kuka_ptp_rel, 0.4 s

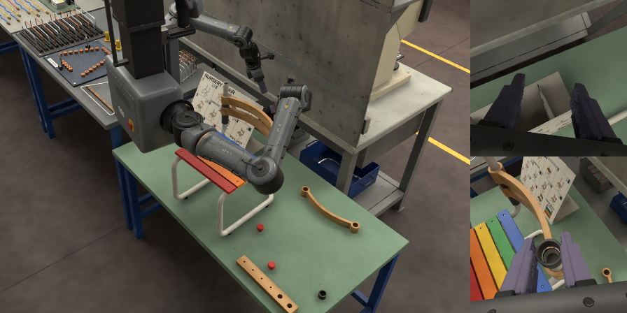R joints 93 80 -64 120 -68 41 -108, 414 -247 531, 15 73 -66, 98 -20 0, 29. L joints 106 30 -114 85 -56 4 -56, 639 155 324, 33 -16 -93, -41 -91 1, 55. Torso joints 414. Base. Camera -541 -1407 1593, 42 63 -66, 85 -53 3

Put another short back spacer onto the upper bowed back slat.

R: PTP_REL {A1 -1.22, A2 0.57, A3 -0.54, A4 0.68, A5 1.34, A6 -0.79, A7 -0.31}
R: GRIP(0.5)
